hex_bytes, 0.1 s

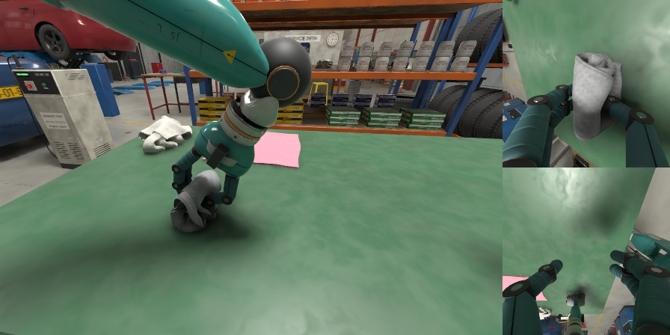R 341 71 160, -29 96 2, -8 0 -100, 70, tips 0 -44 145, 12 43 147, -12 43 147. L -100 203 280, -56 81 15, 78 58 -22, 19, tips 0 22 145, 12 -15 147, -12 -13 147. Base. Head 6 29. Camera 1060, 0 48 88, 100 0 0

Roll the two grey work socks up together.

80080080080080080071E8008008008008008008008008008008097F285880780AF7D8008008008008008008007F480B800800800800800
